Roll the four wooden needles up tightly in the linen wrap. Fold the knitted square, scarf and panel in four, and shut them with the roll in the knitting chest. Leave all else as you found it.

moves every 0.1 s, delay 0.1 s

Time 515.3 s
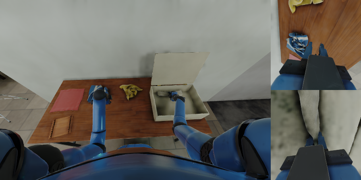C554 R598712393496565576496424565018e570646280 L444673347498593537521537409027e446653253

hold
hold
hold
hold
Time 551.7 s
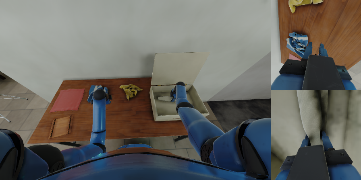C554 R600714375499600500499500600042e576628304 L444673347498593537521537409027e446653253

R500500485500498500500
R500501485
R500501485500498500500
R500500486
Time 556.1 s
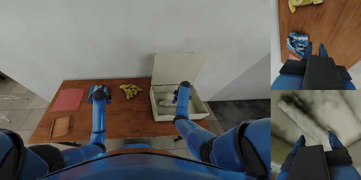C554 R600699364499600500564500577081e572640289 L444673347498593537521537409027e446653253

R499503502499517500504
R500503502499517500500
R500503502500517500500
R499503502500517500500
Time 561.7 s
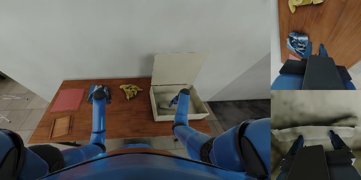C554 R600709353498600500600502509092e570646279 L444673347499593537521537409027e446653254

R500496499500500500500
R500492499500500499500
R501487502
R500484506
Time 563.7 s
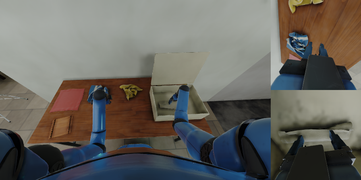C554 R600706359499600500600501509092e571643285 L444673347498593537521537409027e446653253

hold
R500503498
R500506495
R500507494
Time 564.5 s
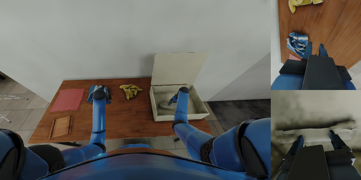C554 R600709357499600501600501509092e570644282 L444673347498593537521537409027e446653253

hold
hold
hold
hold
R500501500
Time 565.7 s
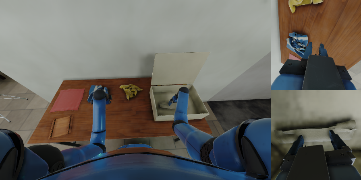C554 R600709357500600501600500509091e570644283 L444673347498593537521537409027e446653253

R500501498
R500500496
R500501494
R501501494
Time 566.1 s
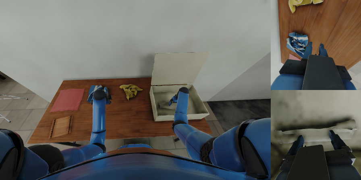C554 R600709355500600501600500509092e570645281 L444673347498593537521537409027e446653253

R501501493
R500501492
R500501492
R500501493
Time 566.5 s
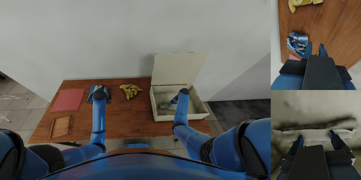C554 R600709353499600501600501509092e569646278 L444673347498593537521537409027e446653253

R501500493
R501501493
R501501493
R501501493
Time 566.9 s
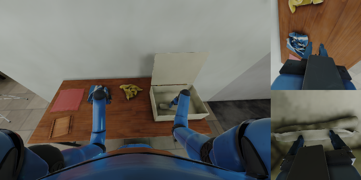C554 R600709350499600501600501509092e569647276 L444673347498593537521537409027e446653253

R501502493
R501502493
R501501492
R501501492
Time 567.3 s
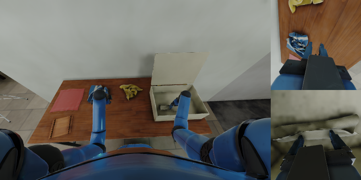C554 R600709347499600501600501509092e568648273 L444673347499593537521537409027e446653253

R501502493
R500501493
R500501492
R501502493
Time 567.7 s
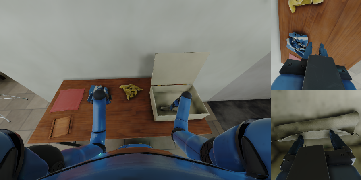C554 R600709344499600501600501509092e567649271 L444673347498593537521537409027e446653253

R501501494
R501501495
R501500497
hold
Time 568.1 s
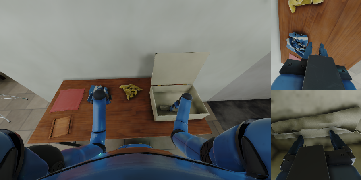C554 R600710341499600500600501509092e566650269 L443673347498593537521537409027e446653253

hold
hold
hold
hold
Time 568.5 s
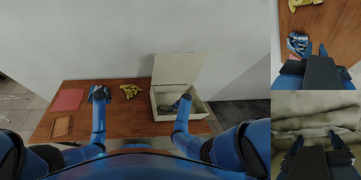C554 R601710341499600500600501509092e566650269 L444673347498593537521537409027e446653253

hold
R500495500
R500490500
R500485501
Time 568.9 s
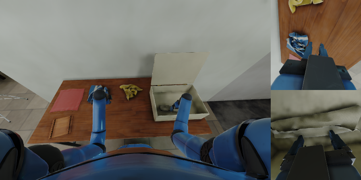C554 R601708341499600500600501509092e566650269 L443673347498593537521537409027e446653253

R500483505
R499487512
R498494517
R499500515
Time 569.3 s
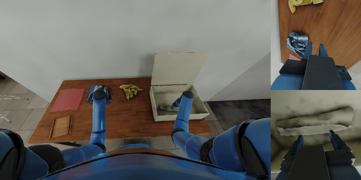C554 R600703344499600501600501509092e567649272 L444673347498593537521537409027e446653254

R499503510
R500502505
hold
hold
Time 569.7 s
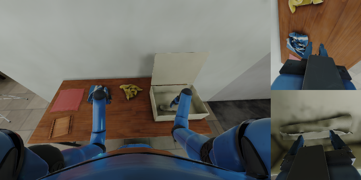C554 R600703349499600500600501509092e568648275 L444673347498593537521537409027e446653253

R500500499
hold
R500501498
R500501496
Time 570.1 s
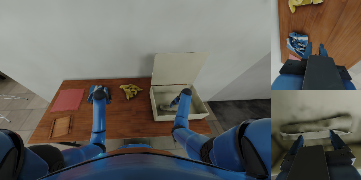C554 R600703349499600500600501509092e568648275 L444673347498593537521537409027e446653253

R500502493
R500503489
R501505488
R501507488
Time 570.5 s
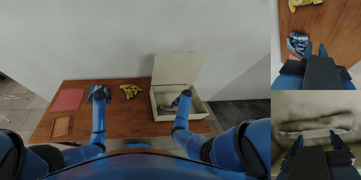C554 R600705345499600500600501509092e567649272 L444673347498593537521537409027e446653253

R500507491
R500506495
R500505498
R500503499
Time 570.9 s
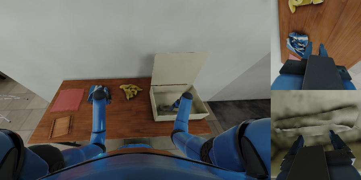C554 R600708342499600500600501509092e566650269 L444673347498593537521537409027e446653253

hold
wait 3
R500500500
hold
R500501500
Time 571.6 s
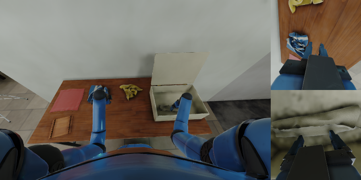C554 R600708342499600500600501509092e566650269 L444673347498593537521537409027e446653253

hold
hold
R500500501
hold
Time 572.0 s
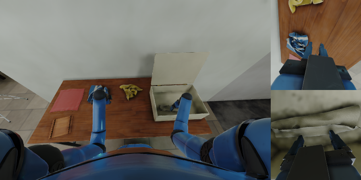C554 R600709342499600500600501509092e566650269 L444673347498593537521537409027e446653253

R500501503
R500501504
R500500505
R500500506
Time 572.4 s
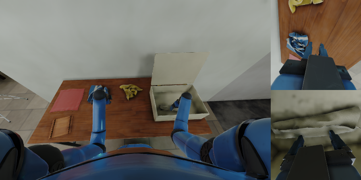C554 R600709343499600500600501509092e567649271 L444673347498593537521537409027e446653253

R499500507
R499500507
R500501507
R500501507
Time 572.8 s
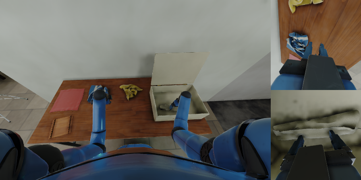C554 R600709347499600500600501509092e568648274 L444673347498593537521537409027e446653253

R499501507
R499501507
R500501506
R500500507
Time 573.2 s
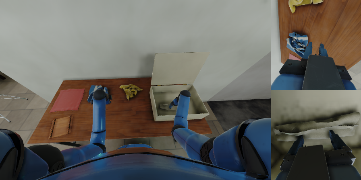C554 R600710349499600500600501509092e568647276 L444673347498593537521537409027e446653253

R500500507
R500501507
R499501506
R499501506
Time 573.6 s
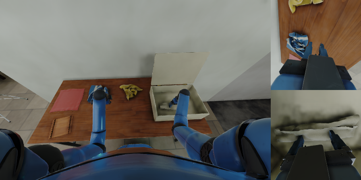C554 R600710352499600500600501509091e569646279 L444673347498593537521537409027e446653253

R500501507
R500502507
R499502507
R499502507
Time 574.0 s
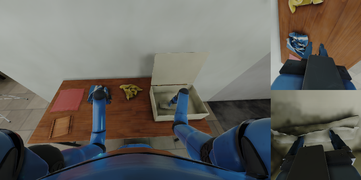C554 R600711356499600500600501509092e570645282 L444673347498593537521537409027e446653253

R500501507
R500501506
R500500507
R500500507
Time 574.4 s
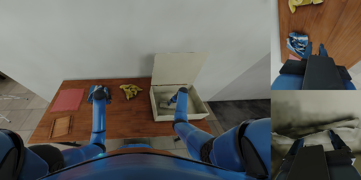C554 R599711359499600500600501509092e571643285 L444673347498593537521537409027e446653253

R500500507
R500501506
R500501507
R499501507
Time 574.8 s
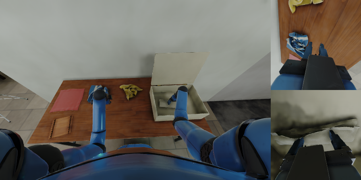C554 R599711362499600500600501509092e571641288 L444673347498593537521537409027e446653253

R499501507
R500501506
R500501505
R500501504
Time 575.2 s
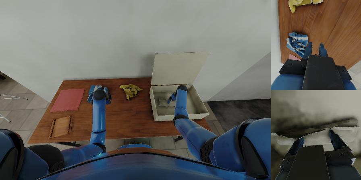C554 R599712364499600500600501509092e572640290 L444673347498593537521537409027e446653254

hold
R500501501
hold
hold
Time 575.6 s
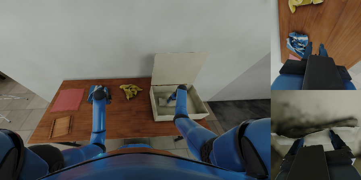C554 R599712365499600500600501509092e572639291 L444673347498593537521537409027e446653254

hold
hold
hold
R500495500500500500500
R500489500
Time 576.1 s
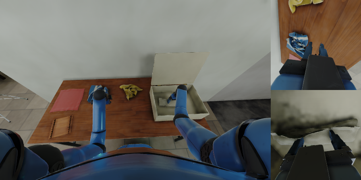C554 R599711365499600500600501509092e572639291 L444673347498593537521537409027e446653253

R501482500
R502478500500498500495
R505481501500492500500
R507487501500487500490
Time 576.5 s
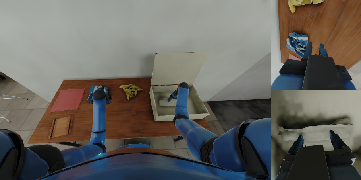C554 R600703365499600500599501515092e572640290 L444673347498593537521537409027e446653253

R509493502500485500500
R510496502500484500494
R510497502500484499500
R509497501500484499495
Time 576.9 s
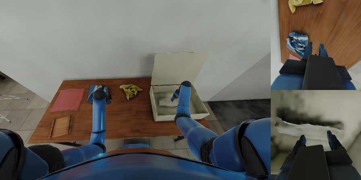C554 R604700366499600500593501538076e574638292 L443673347498593537521537409027e446653253

R508497501500483500500
R509496502500483500495
R509496502500484500500
R509497502500484500494
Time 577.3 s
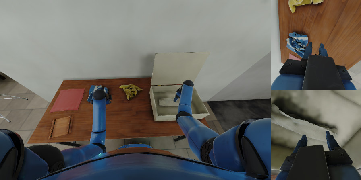C554 R608699367499600500580501560066e576636294 L444673347498593537521537409027e446653253

R509498502501484500500
R509497502501484500495
R509497501500484500500
R509497501500484500495
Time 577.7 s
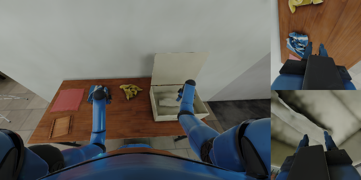C554 R612698367499600500563500578055e578635295 L444673347498593537521537409027e446653253

R509497501500484500500
R509497502500484500493
R509499502500484500500
R508501501500484500494
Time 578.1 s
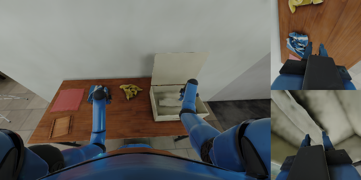C554 R616697368499600500542501591043e581632297 L444673347498593537521537409027e446653253

R507502502501484500500
R507502502501484499493
R508502501500484499500
R508503501500484500495
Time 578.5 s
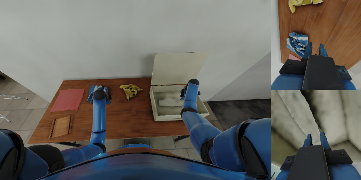C554 R619698369499600500518500598030e583630298 L444673347498593537521537409027e446653253

R507502502500485500500
R506501502500487500497
R504501501500490500500
R503501501501493500500
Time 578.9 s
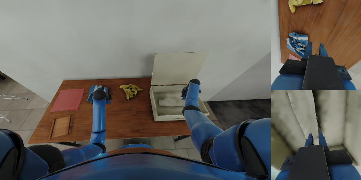C554 R622699369499600500498500600022e585628300 L443673347498593537521537409027e446653253

R502500500501496500500
hold
hold
hold
R499500500
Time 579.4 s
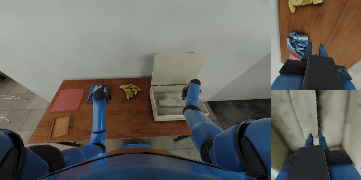C554 R622699370499600500494499600022e585628300 L444673347498593537521537409027e446653253

hold
R498500500 B500498500
R498499500
R498500500 B500497500
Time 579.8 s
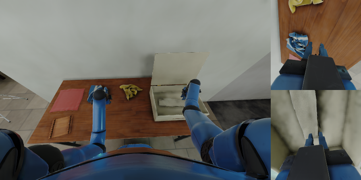C554 R622699370499600500494499600022e585628300 L444673347499593537521537409027e446653253

R497500499 B500496500
R495500499 B500495500
R494500499 B500495500
R494500500 B500494500
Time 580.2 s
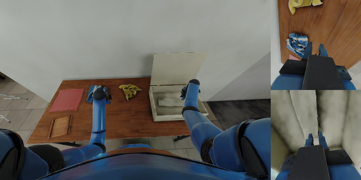C554 R620699369499600500494499600022e583630299 L443673347498593537521537409027e446653253

R493500500 B500493501
R493500499 B500493501
R493500499 B500492500
R492499499 B500491500
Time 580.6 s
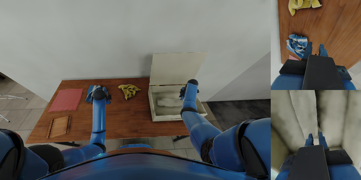C554 R617699369499600501494499600022e582631298 L444673347498593537521537409027e446653253

R491500499 B501490500
R490500499 B501490500
R490500499 B500489500
R489500499 B500489501
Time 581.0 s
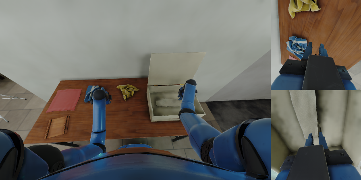C554 R612699369499600501494499600022e579633296 L444673347498593537521537409027e446653253

R488500499 B500488501
R488499499 B500488500
R488500499 B500487500
R487500499 B500487500
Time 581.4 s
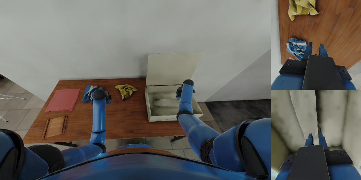C554 R608699369499600501494499600022e576635295 L444673347498593537521537409027e446653253

R486500499 B500486501
R486500499 B500485501
R486500499 B501485500
R486500499 B500485500
